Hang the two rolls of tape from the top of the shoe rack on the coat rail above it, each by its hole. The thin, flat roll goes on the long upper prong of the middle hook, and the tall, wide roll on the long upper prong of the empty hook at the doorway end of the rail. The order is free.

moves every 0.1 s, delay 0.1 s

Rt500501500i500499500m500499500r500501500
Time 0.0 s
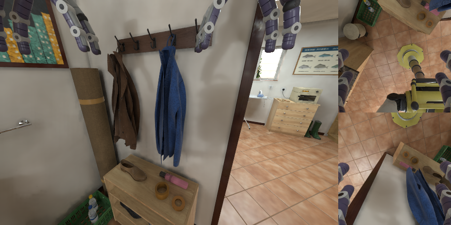C519 R553477347500600500400500498202t529383735i529616735m471616735r471384735e607451260 L409478348500600500600500502202t529617735i529383734m471383734r471617734e378452250

R498504500t500512500i500488500m500488500r500512500e505502502
R495511500500499500500e512504506
R491521501501498500500t500510500i500489500m500489500r500511500e520508510
R487531502501497501500t500506499i500490499m500490499r500510499e526511515
R481542503501497501500t500505500i500489500m500489500r500511500e530515519
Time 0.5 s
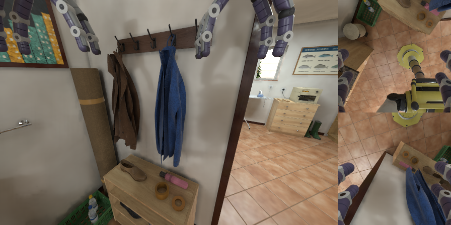C519 R550483347501600501400501496181t529396735i529603735m471603735r471397735e611452262 L409478348500600500600500502202t529617735i529383734m471383734r471617734e378452250

R477551504502496502500t500506500i500489500m500489500r500511500e526513515
R473559503502495502500t500507500i500489500m500489500r500512500e519510509
R471563502502494502500t500508500i500489500m500489500r500511500e519513515
R470564503502494502500t500508500i500489500m500489500r500511500e519516523
R471564504502494503500t500509500i500489500m500489500r500512500
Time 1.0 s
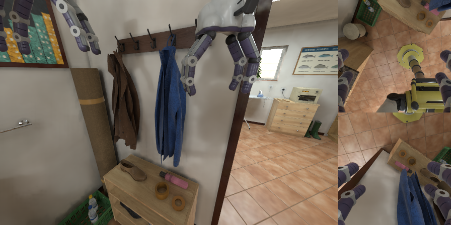C519 R538509349501600505401502490155t529406735i529587735m471587735r471413735e622458269 L409478348500600500600500502202t529617735i529383734m471383734r471617734e378452251

R471565504502494504500t500509500i500489500m500489500r500511500
R470565503502495503500t500509500i500496500m500496500r500505500
R470565503503495503500t500509500i500495500m500495500r500504500
R471564504503495503500t500510500r500502500
R472565504503494503500t500501500i500494500m500494500r500506500e493510518
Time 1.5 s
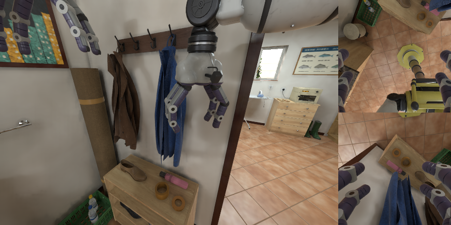C519 R521546351499600509402501479128t529421735i529575735m471575735r471426735e623464280 L409479348500600500600500502202t529617735i529383734m471383734r471617734e378452250

R472564505502494503500t500509500i500480499m500480499r500519499e490510519
R473563506503495503500t500500499i500497500m500497500r500503500
R475563507503495503500t500512499i500489499m500489499r500511499
R477562508503495503500t500499500i500511500m500511500r500489500
R478562510503495503500i500509500m500509500
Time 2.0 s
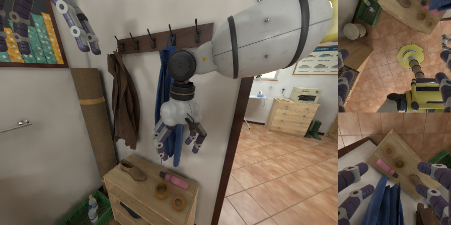C519 R507580354497599513405501470106t529431734i529562734m471562734r471438734e614469291 L409478348500600500600500502202t529617735i529383734m471383734r471617734e378452250

R479561511503495503500
R481560513503495503500
R483559515503496502500
R484559516503496502500
R485559517503496502500
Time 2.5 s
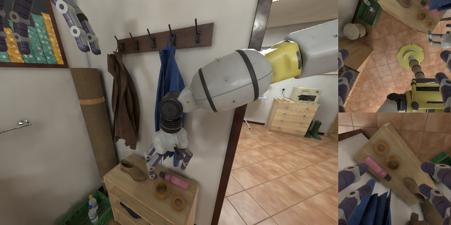C519 R497611361494599516407500462119t529427735i529572735m471572735r471428734e603479305 L409478348500600500600500502202t529617735i529383734m471383734r471617734e378452250

R487556519504496503500
R488557520504496503500
R490556521504496502500
R491556522503496502500
R492555524503497502500e478527519
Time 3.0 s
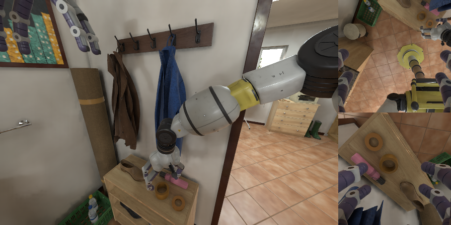C519 R490641371491598519411500455120t529427735i529573735m471573735r471428734e591493318 L409478348500600500600500502202t529617735i529383734m471383734r471617734e378452250

R493554525504497502500e478528518
R494554527504497502500e480531518
R496552527504497502500e486536519
R496550526504497502500e500547523
R497545524504497501500e512555524
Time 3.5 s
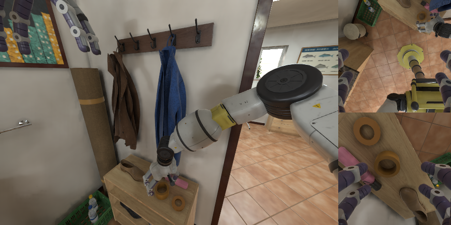C519 R486669383488597520414499450120t529427735i529573735m471573735r471428734e582512329 L409479348500600500600500502202t529617735i529383734m471383734r471617734e378452250

R499538521503498501500e517554521
R499528516e513541514
R500519512503500502500
R500511507
hold
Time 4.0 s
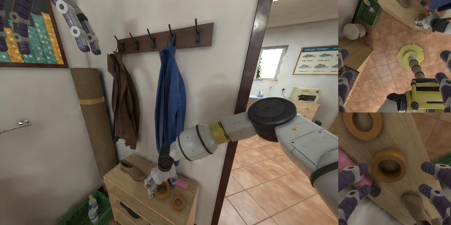C519 R484684392486596522415499447120t529427735i529573734m471573734r471428734e587536339 L409478348500600500600500502202t529617735i529383734m471383734r471617734e378452250

R501501502501500500500
hold
hold
Rt500501500i500499500m500499500r500502500
R501504502t500502500i500497500m500497500r500503500e502507502
R501508504t500507500i500490500m500490500r500510500e506513503
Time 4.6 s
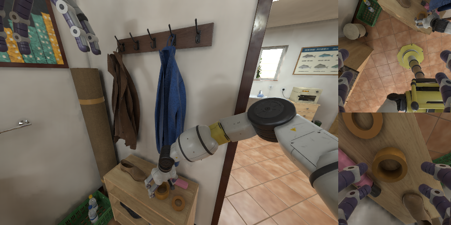C519 R485685392485596523415500447119t529428735i529572734m471572734r471428734e587536339 L409479348500600500600500502202t529617735i529383734m471383734r471617734e378452250

R503515506t500502500i500497500m500497500r500504500e509522505
R504519508t500508500i500489500m500489500r500512500e507523505
R504523507t500501500i500501500m500501500r500498500
R503523506
R501520503t500497500m500505500e504520503
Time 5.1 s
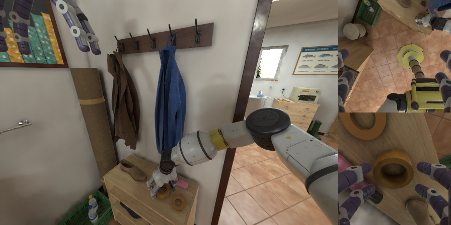C519 R486694395486596522415500447104t529435735i529564735m471564735r471437734e590546341 L409478348500600500600500502202t529617735i529383734m471383734r471617734e378452250

R501517501t500506500i500493500m500493500r500507500e509524503
R501513500501500500500t500512500i500488500m500488500r500512500e507518502
R500509499t500512500i500488500m500488500r500512500
R499504500t500501500i500499500m500499500r500501500
Rt500502499i500495499m500495499r500505499
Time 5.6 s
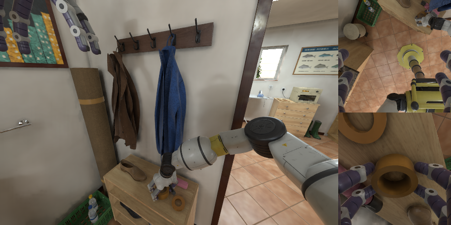C519 R486701396486596523415500447087t529444735i529556735m471557735r471443734e591555343 L409478348500600500600500502202t529617735i529383734m471383734r471617734e378452250

Rt500508498i500488498m500488498r500513498
R500501500t500514497i500479496m500479496r500522496
Rt500513498r500521497
hold
R500499500 L500501500t500494500i500506500m500506500r500494500
R499497498 L501507500500498500500t500488500i500512500m500512500r500488500e491502500
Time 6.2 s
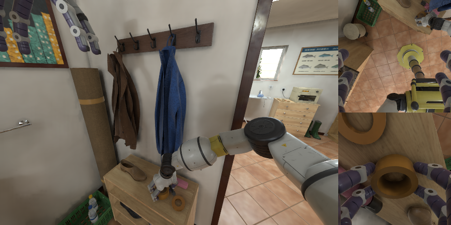C519 R486701396486596523415500447083t530445734i529554734m471555734r471444734e591556343 L409478348500600500600500502202t529617735i529383734m471383734r471617734e378452250

R497493494501499501500 L501516500500495500500t500489500i500512500m500512500r500488500e482505502
R493490487501497501500 L502527501500492499500t500491500i500511500m500511500r500489500e472510503
R489487478501496501500 L503537501499488498500t500494500i500511500m500511500r500489500e465514505
R485482470502494501500 L504550501499484498500t500495500i500511500m500511500r500489500e455521509
R482476465503493502500 L505560502499481498500t500494500i500511500m500511500r500489500e447530516
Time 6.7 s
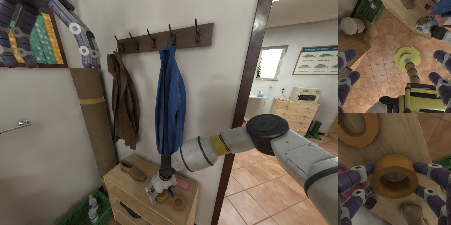C519 R483697389483595525418500443083t530445734i529554734m471555734r471444734e592552342 L410492349500600500599500517174t529601735i529402735m471402735r471598735e368456251

R483470463503491503500e513486497 L506566502499478497500t500493500i500511500m500511500r500489500e444537521
R486463466503491504500e525493497 L506568502499477496500t500492500i500511500m500511500r500489500e445543525
R493453474503492505500e530485495 L507570502499476496500t500492500i500511500m500511500r500489500e448547528
R498446483503493505500e529473491 L507569502499475496500t500491500i500512500m500512500r500489500e460539520
R502437491503493505500e532466487 L506569502498475495500t500491500i500510500m500510500r500490500e467534515
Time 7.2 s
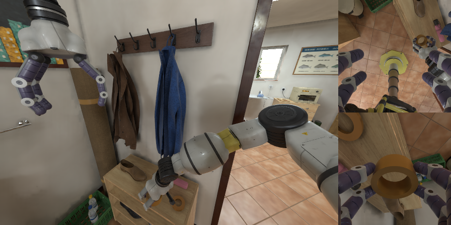C519 R476677373473591530427501432083t530445734i529555734m471555734r471444734e599542340 L413527350501600500582499557146t529590735i529419735m471419735r471581735e342474261

R506434494503493505500e535464485 L507569501498475496500t500491500i500505500m500505500r500495500e471533513
R507430497504494505500e536463482 L506571502499474496500t500491500i500503500m500503500r500496500e472536516
R508431497504495504500e533464480 L506570502499474496500t500491500r500498500
R508428497505497503500e530463478 L507571501499473496500t500497500i500511500m500511500r500489500e481527511
R509428497505498502500e525463476 L508569501499474497500t500498500i500501500m500501500r500499500e483530514
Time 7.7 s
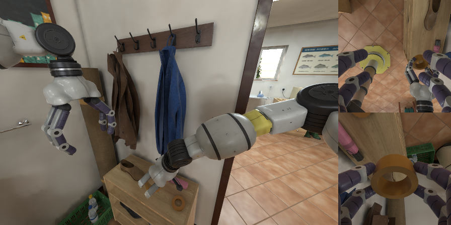C519 R478645370463586534434501425083t530445734i529554734m471555734r471444734e616523331 L417560351505600500550497587125t529577735i529426735m471426735r471573735e329489268

R509430497506499500500e519462475 L509568503499475497500t500497500i500506500m500506500r500494500e487526514
R508430498507500499500e514460473 L510568504499476497500t500497500i500495500m500495500r500505500e493517511
R509428497508502498500e509457471 L513565503500476497500e499510512
R510428496509503497500e505457470 L516562503501477497500e504508514
R511429497509505496500e500457468 L518560505501479498500e508506517
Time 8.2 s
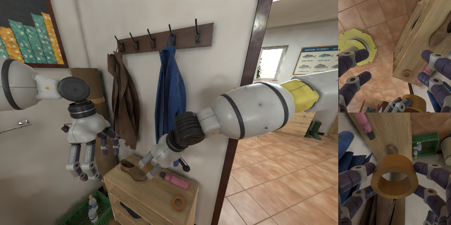C519 R483605368462580546434512426083t530445734i529555734m471555734r471444734e626503318 L423598352508600501501499600119t529573735i529428735m471428735r471572735e326498276

R511429497510506495500e497457467 L520559505501480498500
R511429496510506494500e494458465 L523556505501481498500e507521528
R510430496510506494500e493461465 L525551506501482497500e501535533
R509431497510506495500e493464465 L526550507501483497500e506533533
R510429498511506495500e492465464 L530549508502483498500e511532534
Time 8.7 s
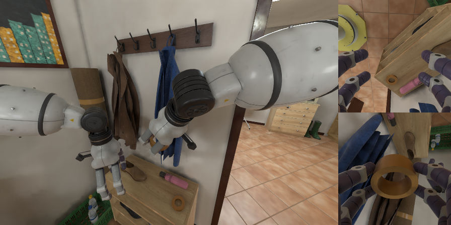C519 R489572366472574561430528434083t530446734i529555734m471555734r471444734e626482301 L433625355508600503468499595120t529573735i529427735m471427735r471573735e332506290

R512429496511506495500e491467464 L534546508502484498500
R511428496511506495500e490469463 L535546508502485498500
R510430497511507495500e489472465 L536542510502486497500
R510431497511507495500e488476466 L538540510502486498500
R510430497511506495500e489478468 L541538511502487498500
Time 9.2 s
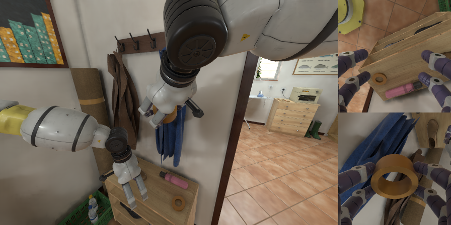C519 R496532365486562578427546450083t530446734i529555734m471555734r471444734e623466282 L452651360508599507439500580120t529573735i529427735m471427735r471573735e347516309

R511429498511506495500e492488483 L544537511502487498500
R512431500511507495500e493492490 L546535512502487498500
R512434502511507496500e492498500 L547534513502488498500
R512436505510506496500e491496497 L547532513503488498500
R513438508509506496500 L548531513503488498500
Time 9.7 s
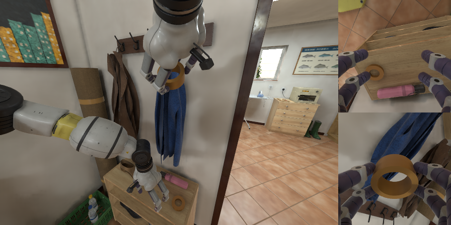C519 R502496365498548588427559466083t530446734i529555734m471555734r471445734e620460274 L476669366507599509422500563120t529573735i529427735m471427735r471573735e372522325

R514438512509507497500e489492491 L550531513503488498500
R513443515509507497500e489499503 L549530513502489499500
R515446520508506497500 L548529513502489499500
R516448524508506498500 L546529512503490498500
R517448526507506499500 L540524511504491498500
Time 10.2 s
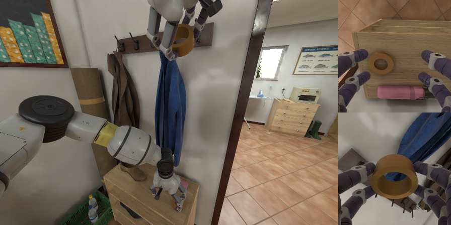C519 R510465372510538592428567480083t530446734i529555734m471555734r471445734e615459273 L501685372505599511410500544120t529573735i529427735m471427735r471573735e400534334

R516452527507506498500 L531519508503493498500
R517454530506506498500 L523514507502495498500
R516459531506506499500e484496499 L515510506502497499500
R514465527505505499500e486497499 L508504504
R511472521505504499500 L503501501502500499500
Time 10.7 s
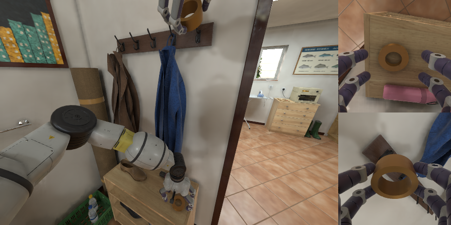C519 R519441387521533592428569492083t530446734i529555734m471555734r471445734e606457273 L514693376504599513406500534120t529573735i529427735m471427735r471573735e416543337

R509480516
R506487512504502500500
R504494506
hold
R500500500
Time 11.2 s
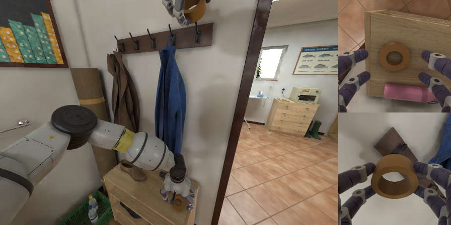C519 R522433393525530592428570497083t530446734i529555734m471555734r471445734e601456274 L514693376505599515406500534120t529573735i529427735m471427735r471573735e417542337

hold
L500501500t500495500i500506500m500506500r500494500
R502502503 L500505502498500501500t500489500i500512500m500512500r500488500
R504504508 L501510503495500502500t500488500i500512500m500512500r500488500
R508509516 L503517505492500503500t500497500i500505500m500505500r500495500
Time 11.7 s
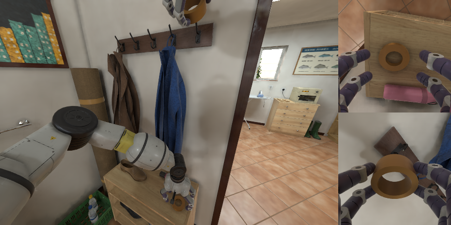C519 R523434394525529593429570498083t530446734i529555734m471555734r471445734e602457275 L514694377505599513406500534106t529565735i529435735m471435735r471565735e417544338

R510512522 L503522507490500503500t500497500i500503500m500503500r500497500
R512515522501499499500 L502523505492500503500t500495499i500507499m500507499r500493499
R511516519 L501519503496500502500t500495500i500505500m500505500r500495500
R509517514 L502512501t500488500i500512500m500512500r500488500
R507516511 L500507501t500488500i500512500m500512500r500488500
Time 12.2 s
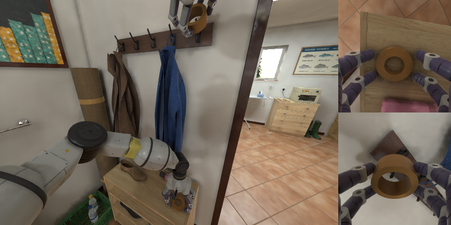C519 R528441404525528593429571498083t530446734i529555734m471555734r471445734e606460279 L515704378500600499406500534089t529558735i529443734m471443734r471557734e421559339

R504516510 L499505500t500488500i500512500m500512500r500488500
R504516509 Lt500498500i500504500m500503500r500497500
R504515507500500500500e505502501 L499506499t500494498i500511498m500508498r500492498
R503514506501500499500 Lt500489497i500518496m500516496r500485497
R502512505502500499500 Lt500486496i500522495m500519495r500482496
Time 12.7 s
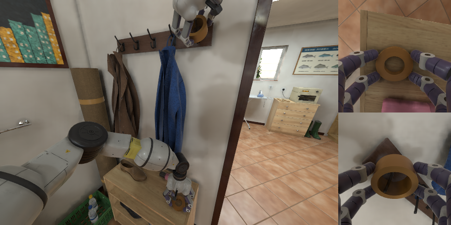C519 R530449409525527593429571498083t530446734i529555734m471555734r471445734e611462282 L515705378500600500406500534071t530547734i529452734m471453734r471547734e422559339

R502512505503500498500 Li500520496m500518496
R502509504
R502505502501500499500 L499505500500500500500
hold
hold
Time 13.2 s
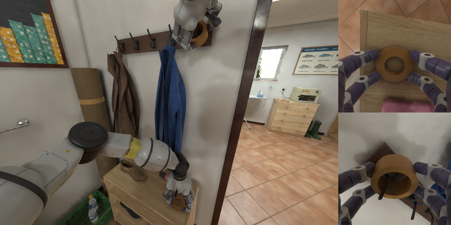C519 R531453410525522594431572501083t530445734i529554734m471555734r471444734e614463283 L515705378500600500406500534068t530546734i529453733m471454733r471546733e422559339

hold
hold
Rt500505500i500491499m500491499r500510499 L498501497
R499501501t500501500i500499500m500500501r500501500 L496496494502501500500
Rt500498500i500502500m500502500r500498500 L493487488504503498500
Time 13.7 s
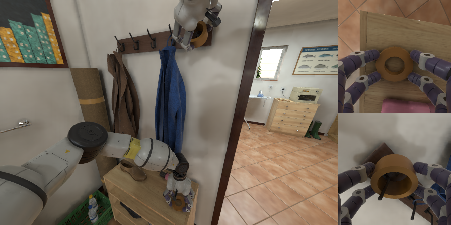C519 R531453410525523594431572501084t530445734i529555734m471555734r471444734e613463282 L515705377500600500406500534068t530546734i529453733m471454733r471546733e422559339

Rt500496500i500504500m500504500r500496500 L490477483506504497500
R500499498t500489500i500511500m500510500r500490500 L485467479507505497500
Rt500497500i500503500m500503500r500498500 L482459478507505497500
R499500496t500489500i500512500m500512500r500488500 L481450481507506496500e469446487
R496499491t500491500i500510500m500510500 L481444486506506497500
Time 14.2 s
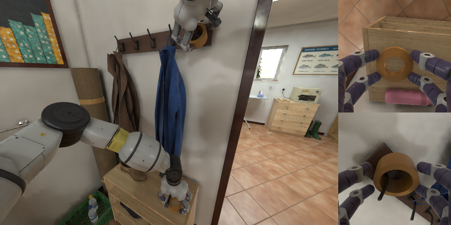C519 R531454410525523594431572501100t530437734i529563734m471562734r471437734e614464283 L508689368507599514409500542068t530546734i529453734m471454733r471546733e411540336

R493497483r500491500 L482438494504506498500
R492497477 L483435500503505498500
R492499471 L484433506502504498500e463463478
R495500466r500499500 L484433508502503499500
R502503461e508492482 L484429509503502499500
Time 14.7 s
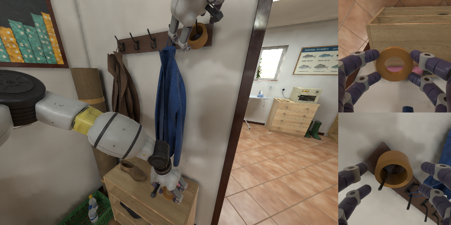C519 R528453399524522594431572501119t530428734i529573734m471572734r471428734e614461279 L500656367514596524414500550068t530546734i529453734m471454733r471546733e392515326

R509507459e516492480 L483430508503502499500
R516514458e524496480 L483433509504502498500
R522518459e528500481 L482434510505501498500
R524517462e528501482 L480433511505499497500
R523516466e524501484 L479431511506499497500
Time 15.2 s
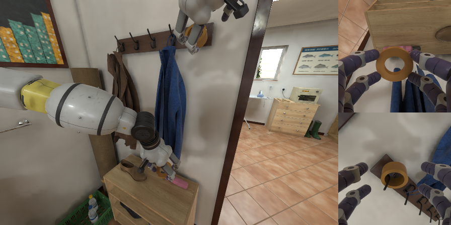C519 R535458378524520595431573502119t530428734i529573734m471572734r471428734e625459269 L490620372519593532415499553068t530546734i529453734m471454733r471546733e372499311

R517512474 L478431511506499497500
R511508484 L478434510506498497500
R506504494 L478433512507498496500
R501502499498502500500 L477433512508498496500e472487468
L477433511508498496500e475488469
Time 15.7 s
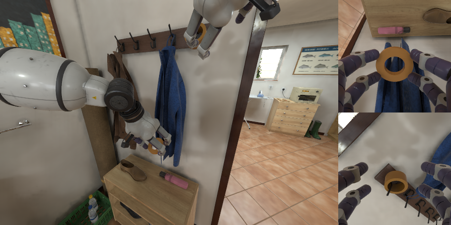C519 R541463368524521595431572501119t530428734i529573734m471572734r471428734e635460263 L480588377525587542414499551068t530546734i529453734m471454733r471546733e353491295

R500500500 L478432511508497496500e476490470
L478434511507498496500e479494473
L478434511507498496500
L477432511508498496500
L478434511508498496500e485495478
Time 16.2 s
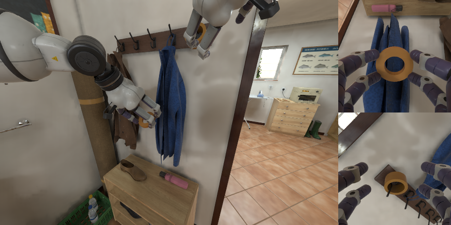C519 R541463368525522594431572501119t530428734i529573734m471572734r471428734e634460263 L468549383530577555413500549068t530546734i529453734m471454733r471546733e340487280

L478435511508497496500
L479435511508497496500
L479435511509498496500
L479434513509498496500e493496484
L481436514508498496500e498493487
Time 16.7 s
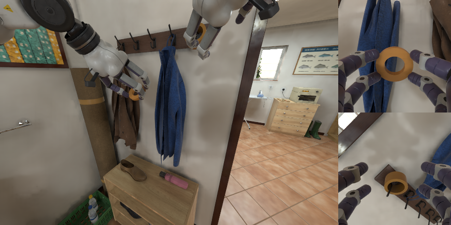C519 R541463368525522594431572501119t530428734i529573734m471572734r471428734e634460263 L458518388533568565411500546068t530546734i529453734m471454733r471546733e333486270

L485438515508498496500e502493491
L489440518508498496500e506492496
L493444520507498497500
L497445523507499497500
L500447525506499497500
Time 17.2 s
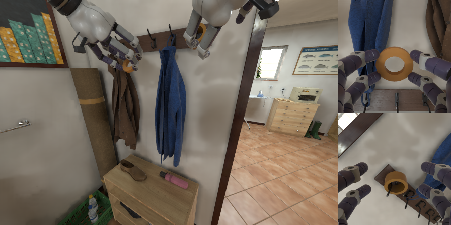C519 R541463368526522594431572501119t530428734i529573734m471572734r471428734e634460263 L450483398536557574410500544068t530546734i529453734m471454733r471546733e335483267

L504450528506499497500
L508453531506499498500e527488513
L511454533506500498500e532487515
L514457534505500498500
L515459535505500498500
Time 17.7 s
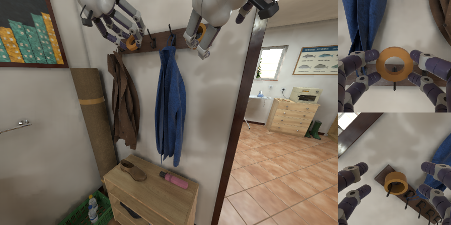C519 R541463368526522594431572502119t530428734i529573734m471572734r471428734e633460263 L453457413540551576411501546068t530546734i529453734m471454733r471546733e349477276

L517462535505500498500
L516468530505499499500
L514474525505499499500
L510481518
L506488513
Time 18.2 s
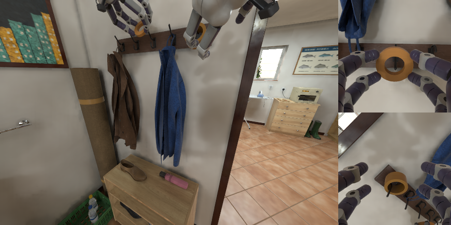C519 R541463368526523594431572501119t530428734i529573734m471572734r471428734e633460263 L461441427542548577412501548068t530546734i529453734m471454733r471546733e372474287

L503494507
hold
L500499500502499499500
L499499500
L500500501
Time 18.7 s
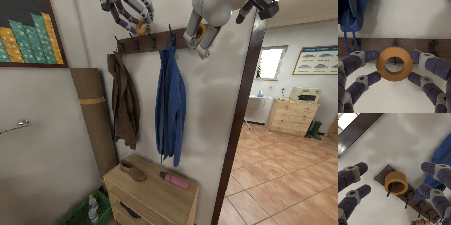C519 R541463368525522594431572501119t530428734i529573734m471572734r471428734e634460263 L462437431542546579412500547068t530546734i529453734m471454733r471546733e376473289

L502501504
L505502509
L508504516
L510506520
L510510520
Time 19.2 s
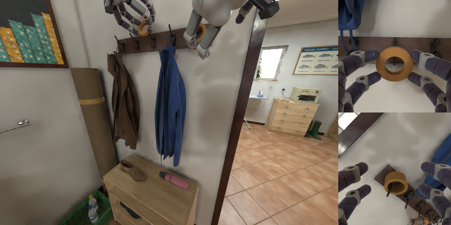C519 R541463368526522594431572501119t530428734i529573734m471572734r471428734e634460263 L464438435542546578412500547068t530546734i529453734m471454733r471546733e379474291

L508513517
L506515512502499499500
L504516509
L503516506503500499500
L503515505503500499500
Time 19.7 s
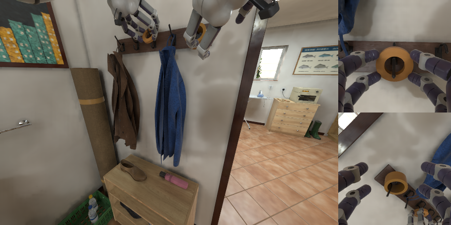C519 R541463368525522594431572501119t530428734i529573734m471572734r471428734e634460263 L468446443542544579411500546068t530546734i529453734m471454733r471546733e382477296

L501514504503500498500
L501512503503501498500
L501510502503501498500
L501507501
hold
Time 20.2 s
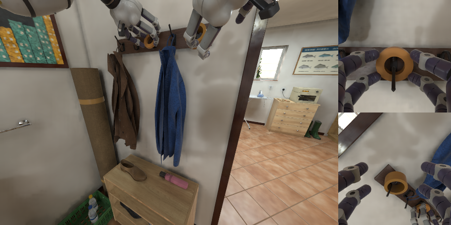C519 R541463368525522594431572501119t530428734i529573734m471572734r471428734e634460263 L469452445543539582411500546068t530546734i529453734m471454733r471546733e373480295

hold
L499500500
hold
hold
hold
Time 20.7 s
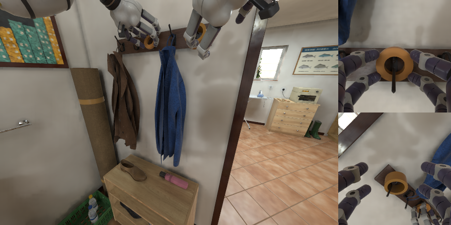C519 R541463368525522594431572501119t530428734i529573734m471572734r471428734e634460263 L469452445543539582412500547069t530547734i529453734m471454734r471546734e372481295

Lt500493499i500510498m500508499r500492499
R500500500 Lt500499500i500501500m500501500r500499500
Lt500502500i500498500m500498500r500502500
Lt500504500i500496500m500496500r500504500
L500500500t500511500i500490500m500489500r500511500
Lt500512500i500488500m500488500r500513500
Lt500508501i500492501m500491501r500509501
Lm500497501
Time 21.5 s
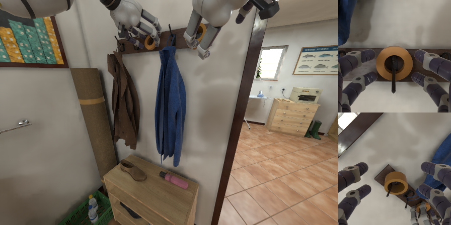C519 R541463368525522594431572501119t530428734i529573734m471572734r471428734e634460263 L469452445543539582412500547091t530559734i529442734m471443734r471558734e372481296

hold
Lt500499500r500499500
L500501500
hold
L499500498t500512500i500488500m500488500r500512500
L497498494t500514500i500487500m500486500r500514500
L493496488r500512500
